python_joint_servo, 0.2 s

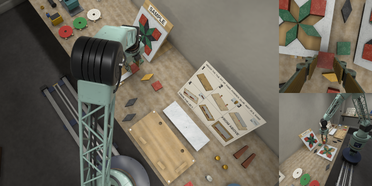R joints 48 36 106 -1 38 -47, 518 -558 86, -1 -1 -100, 0 -100 1, 53. Torso joints 55. Base. Camera 23 -239 1272, 27 -19 -94, -61 -79 -1
arm.servo_j([0.846, 0.620, 1.855, -0.026, 0.664, -0.828])
arm.gripper.move(0.053)
torso.move(0.055)
base.move(0.000, 0.000, 0.000)

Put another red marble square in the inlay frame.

arm.servo_j([0.785, 0.623, 1.862, 0.001, 0.659, -0.785])
arm.gripper.move(0.044)
